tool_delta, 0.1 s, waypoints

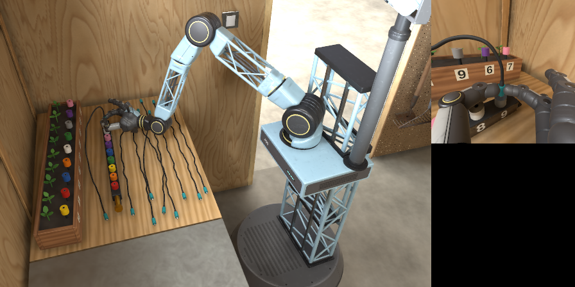R -488 1117 1443, -96 10 26, 26 0 97, 5, tips 0 -18 157, 30 94 177, 0 10 160, -30 94 176. Base. Camera 2073, 1 66 75, 100 -2 0

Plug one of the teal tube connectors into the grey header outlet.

R490501501500501501495t500524483i500499500m500465470r500500500 B500500500
